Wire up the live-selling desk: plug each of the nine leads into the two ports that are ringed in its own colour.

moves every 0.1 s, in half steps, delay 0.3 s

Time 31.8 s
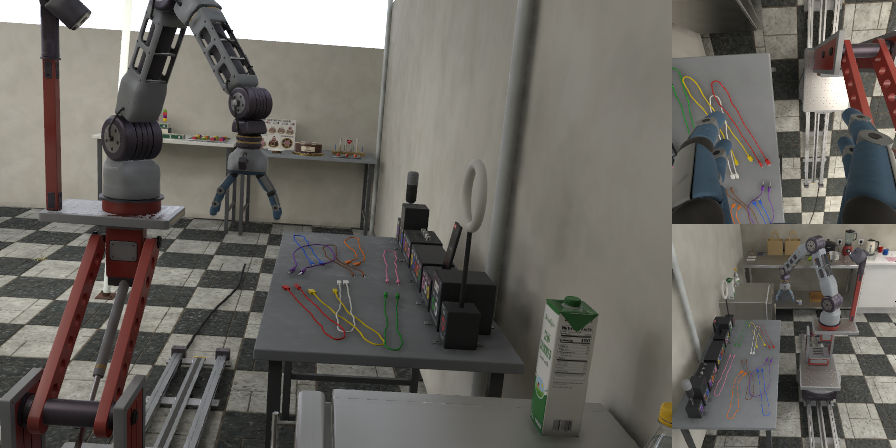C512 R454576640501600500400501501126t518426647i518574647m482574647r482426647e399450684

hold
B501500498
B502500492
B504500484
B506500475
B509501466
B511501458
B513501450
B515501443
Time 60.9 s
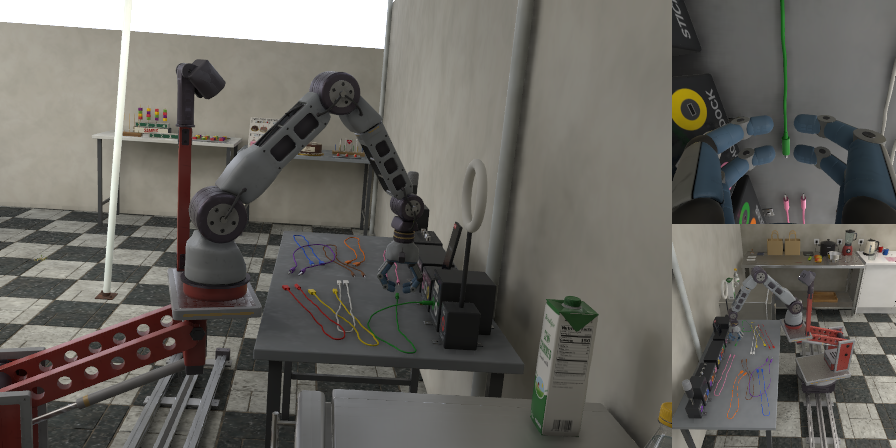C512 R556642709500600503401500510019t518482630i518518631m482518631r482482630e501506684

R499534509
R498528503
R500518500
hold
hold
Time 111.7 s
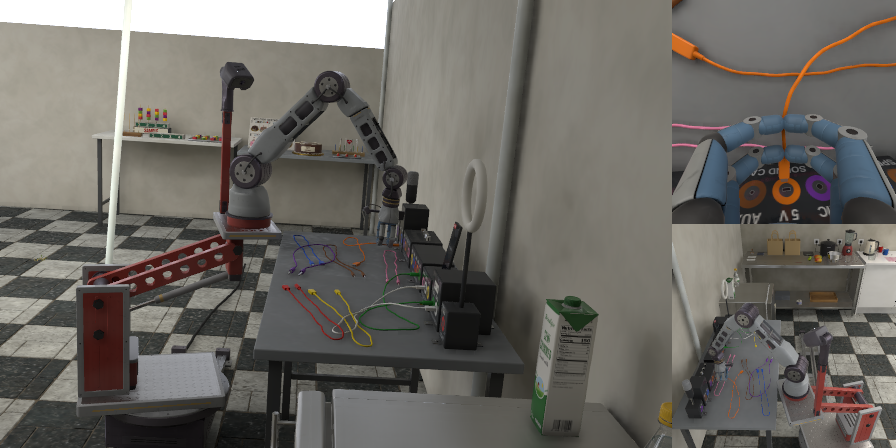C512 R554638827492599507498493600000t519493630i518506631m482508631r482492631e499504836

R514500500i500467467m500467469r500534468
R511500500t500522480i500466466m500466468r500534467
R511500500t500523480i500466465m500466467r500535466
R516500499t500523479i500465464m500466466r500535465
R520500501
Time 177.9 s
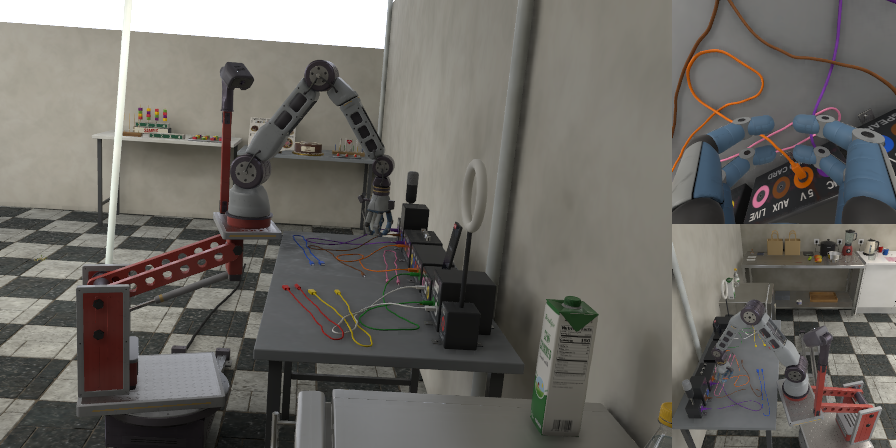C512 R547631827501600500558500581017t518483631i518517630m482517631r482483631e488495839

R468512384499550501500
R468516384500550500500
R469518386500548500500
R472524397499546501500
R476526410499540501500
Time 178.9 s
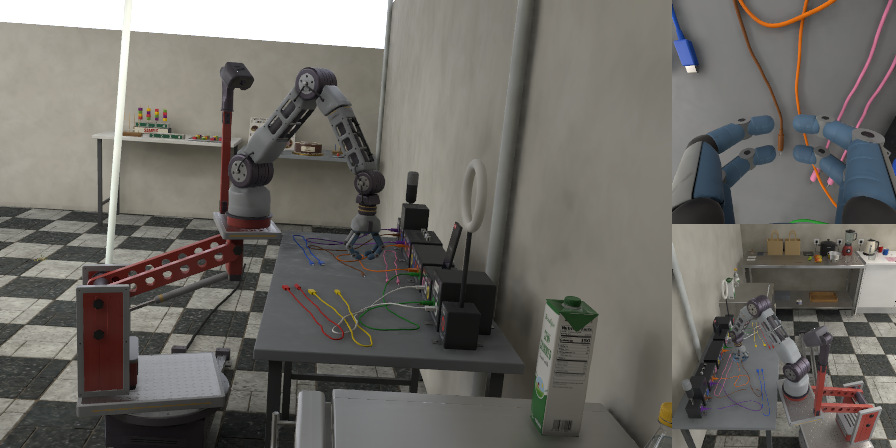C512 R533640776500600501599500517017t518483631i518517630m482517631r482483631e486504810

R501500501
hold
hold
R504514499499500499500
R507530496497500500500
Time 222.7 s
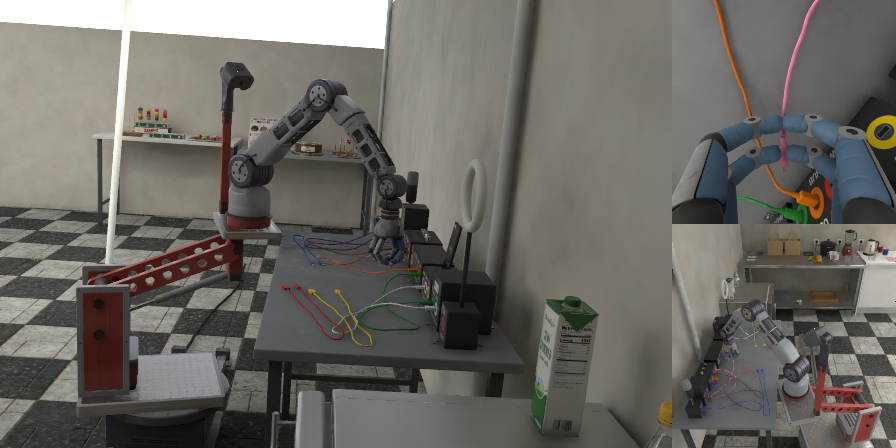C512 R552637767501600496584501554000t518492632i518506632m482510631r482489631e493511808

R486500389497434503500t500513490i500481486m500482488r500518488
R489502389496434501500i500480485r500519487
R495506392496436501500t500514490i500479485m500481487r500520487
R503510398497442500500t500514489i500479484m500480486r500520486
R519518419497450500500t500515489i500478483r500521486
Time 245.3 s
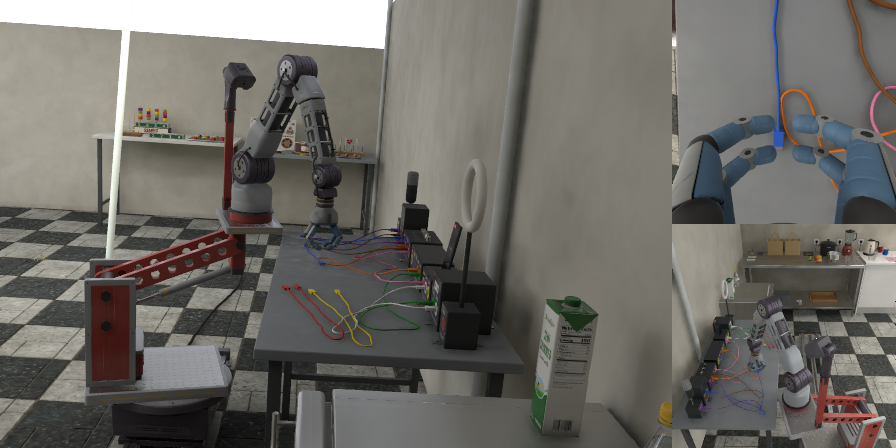C512 R499640800500600501596500529016t519484631i518516630m482516630r482484630e469494831

R500500500
hold
hold
R500510489509500497500t500496500i500504500m500504500r500496500
R502520479517502495500
R502528476523502492500
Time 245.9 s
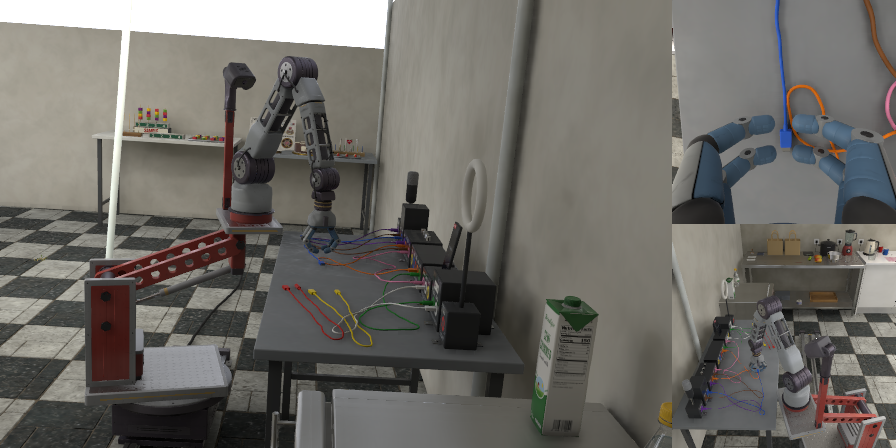C512 R498641799500600501596500528016t519484631i518516630m482516630r482484630e469494830

R502530487521500494500
R500528494514500495500
R499522499
R494512500500506500500
R490506498499510501500
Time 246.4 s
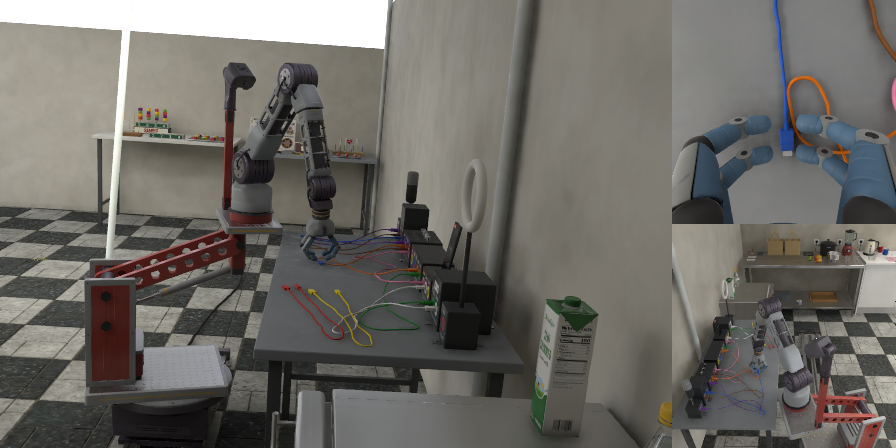C512 R499648796504599516596492526024t519480631i518520631m482520631r482480631e470501819

R483500497500516500500
R480500497500520500500
R476500498500522500500
R477500499500524500500
R475500499500526500500
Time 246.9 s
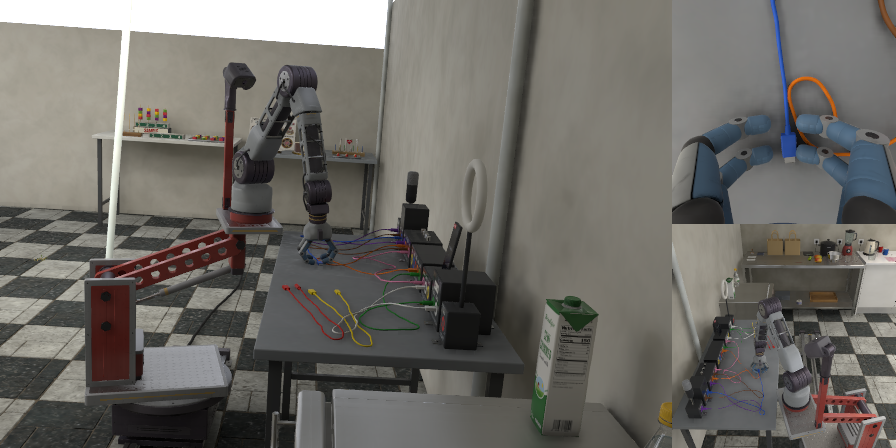C512 R496649795506599515598491516024t519480631i518520631m482520630r482480631e468502818

R474500502500526500500
R472500502500526500500
R473498503500526500500
R483488502500518500500
R494474505499508501500
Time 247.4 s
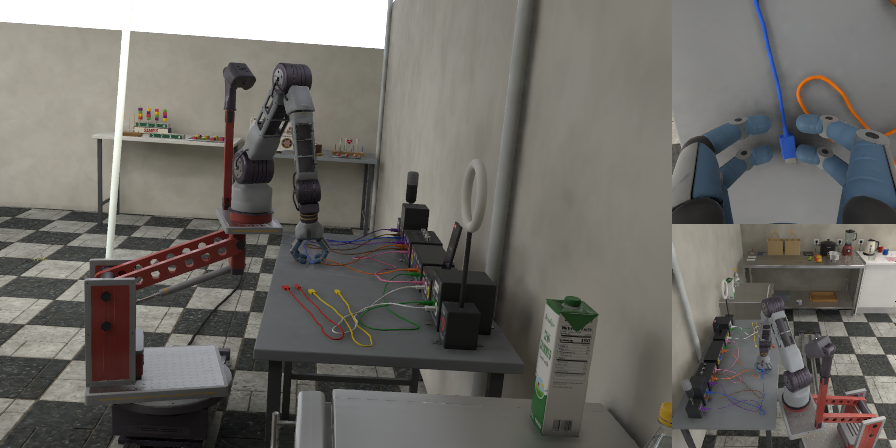C512 R489649795510599513599491492024t519480631i518520631m482520630r482480631e464500817

R508466526486500505500
R516466546473498509500
R513476540476498506500
hold
hold
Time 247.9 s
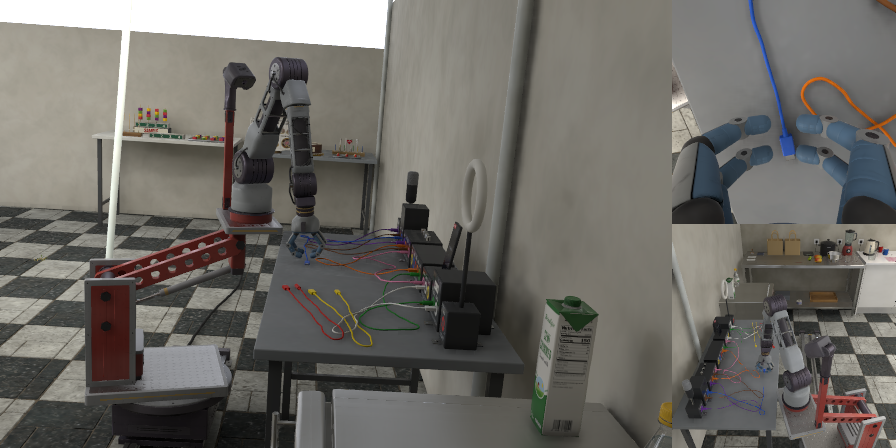C512 R489643800507600504599493488024t519480631i518520631m482520630r482480631e462494827

R500500500
hold
R499504493500496500500
R496514479497488503500
R495526472496482504500
R495534477494480505500
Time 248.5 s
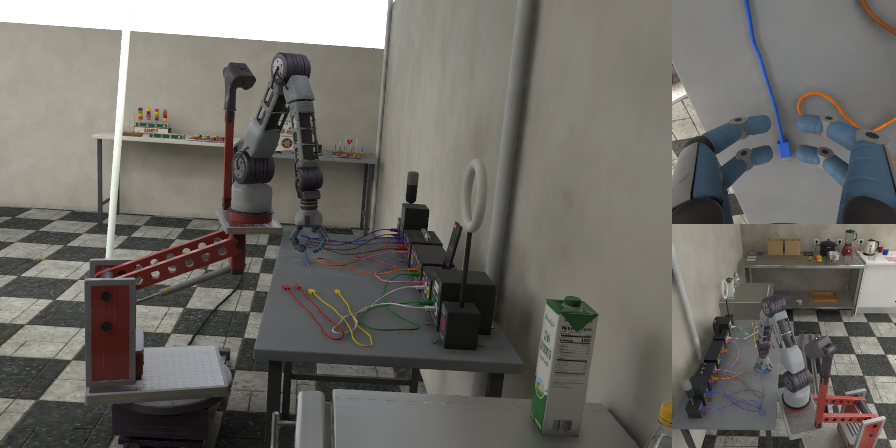C512 R489642802507600499599493489024t519480631i518520631m482520630r482480631e463492830

R498534489496484504500
R499530496
R499520499500496500500
hold
R500502500500500500500
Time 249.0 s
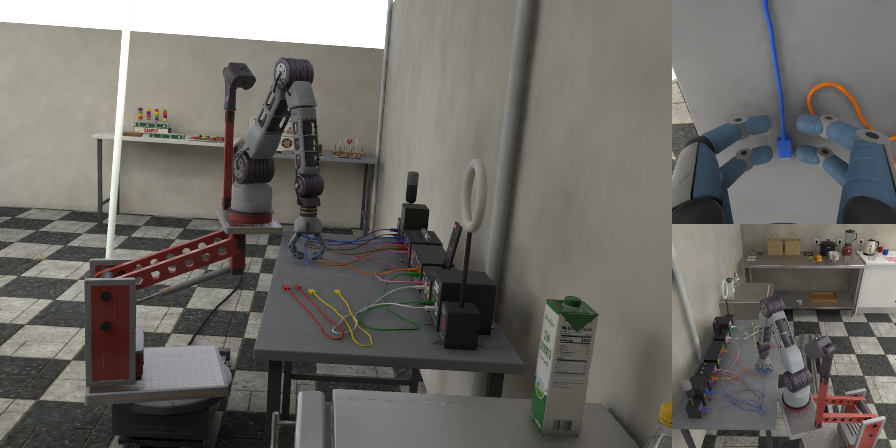C512 R488649797504600497600496502024t519480631i518520631m482520630r482480631e467497823

hold
hold
Rt500503500i500498500m500499500r500502500
Rt500507500i500495500m500495500r500505500
Rt500506500
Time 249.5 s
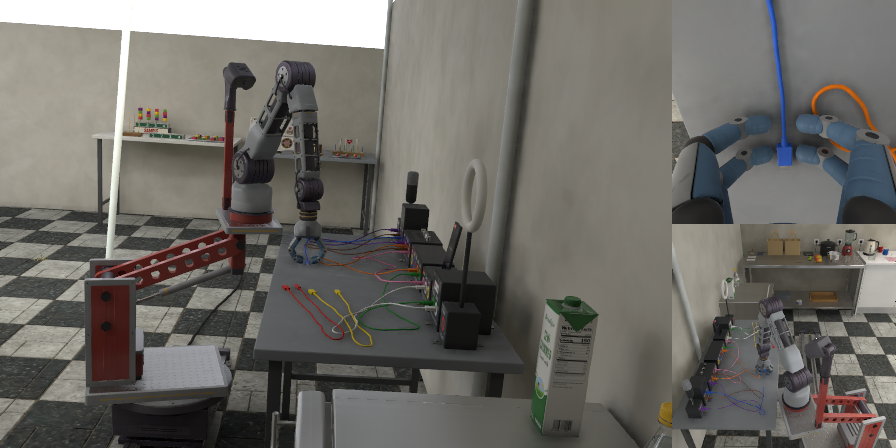C512 R488650797504600497600496503024t519480631i518520631m482520630r482480631e468498822

Ri500495500m500495500r500505500
Rt500502500i500495500m500495500r500505500
Rt500502500i500495500m500495500r500505500
Rt500503500i500495500m500501500r500499500
Rt500503500i500495500m500501499r500499499
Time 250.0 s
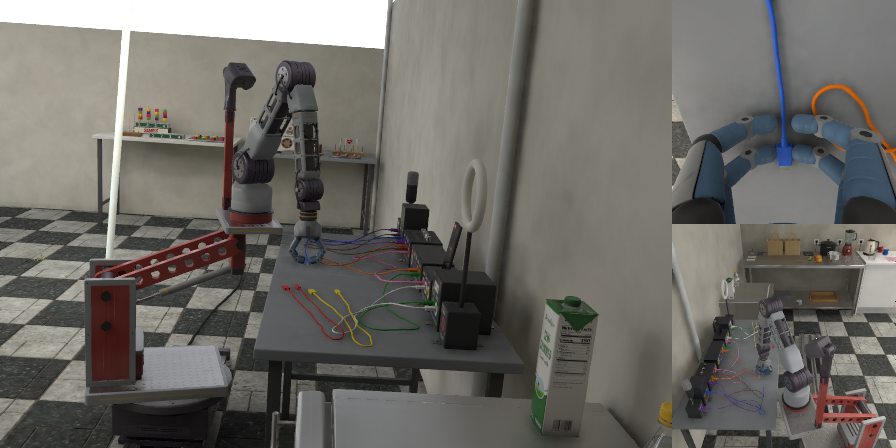C512 R488651797504600497600496503012t519487631i518514631m482515631r482485631e468498822

Rt500503500i500495500m500501499
Rt500503500i500495500
Rt500504500i500495500
Ri500495500
Rt500504499i500494499
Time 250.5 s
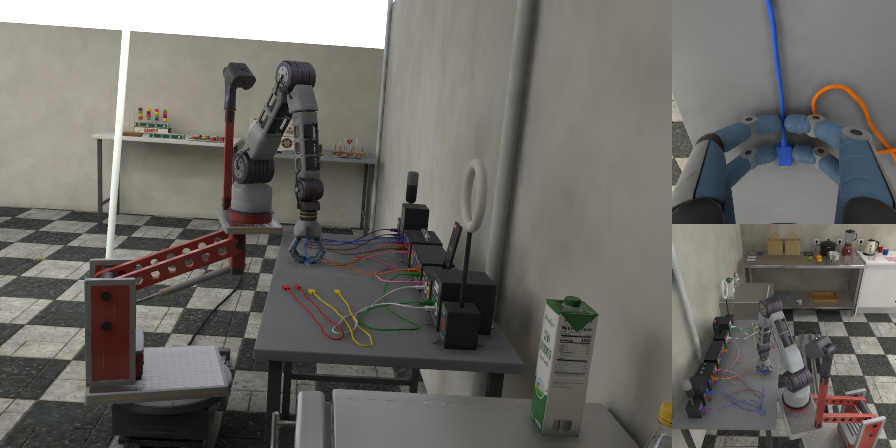C512 R488651797504600497600496503001t519491631i518507631m482516631r482484631e468498822

Rt500500499i500498499m500499500r500501500
Rt500511492i500483487m500483491r500517491
Rt500520482i500470472m500470477r500530477
Rt500526475i500465459m500464466r500536466
Ri500465461m500465467
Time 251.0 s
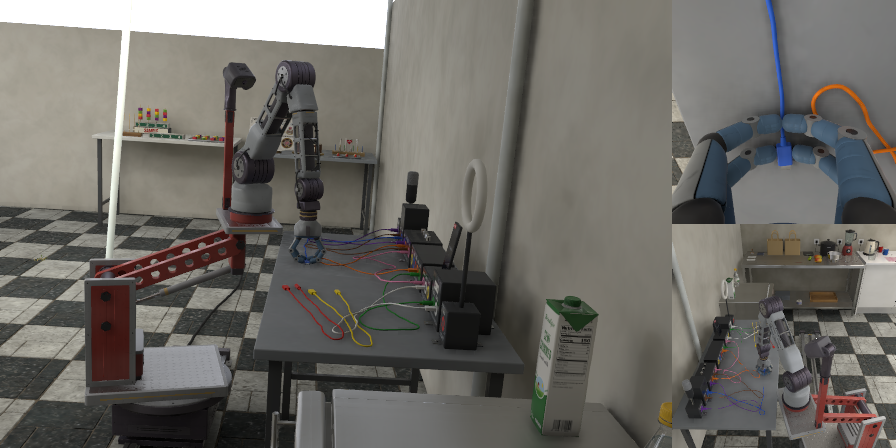C512 R488650797504600497600496503000t519491631i518506631m482515630r482486630e468498822

Rt500524478i500466463m500465468
Ri500465463r500537466
hold
Rt500524478
R500492500m500464467
R501480499
R506462497500494500500
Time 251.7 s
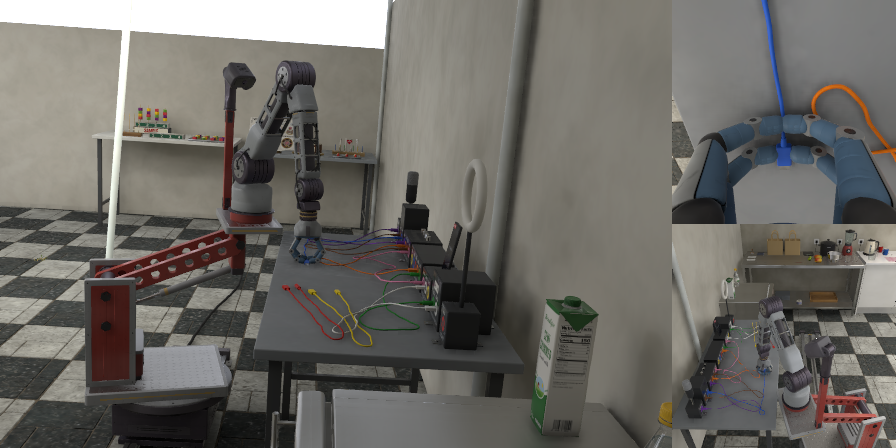C512 R488651797504600497600496503000t518494629i518505630m482514629r482486630e468498822

R513448496500484500500
R529440490500470500500
R552442479499456501500
R575454468500444503500
R592470460500436503500
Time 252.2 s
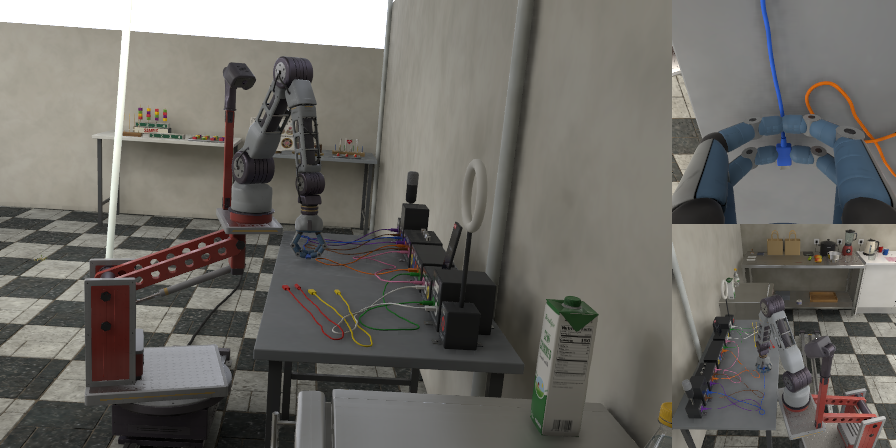C512 R490642796504600497599496510000t518494629i518505630m482514629r482486630e463493829

R600486455501432501500
R605494454500430500500
R605498454500430500500
R605500454499430499500
R603502455499432499500
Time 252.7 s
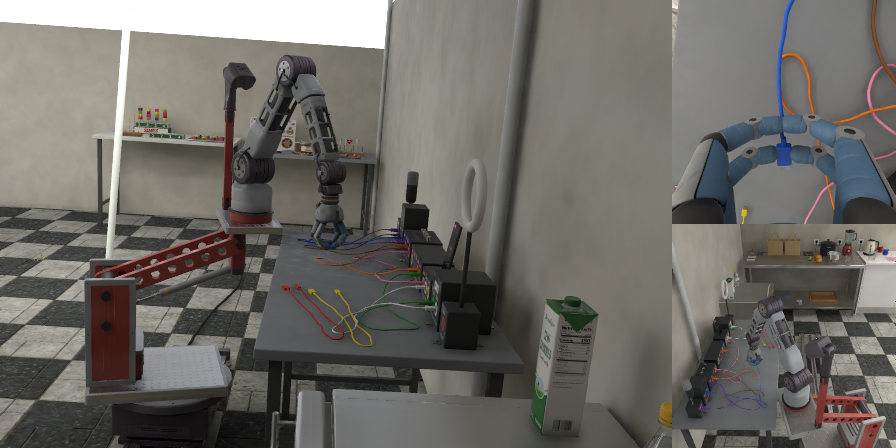C512 R511634788503600499581498558000t518494629i518504630m482514629r482486630e471496829

R605504456497432500500
R602508459497434500500
R599512465499438499500
R588516474499448499500
R578520484499460499500
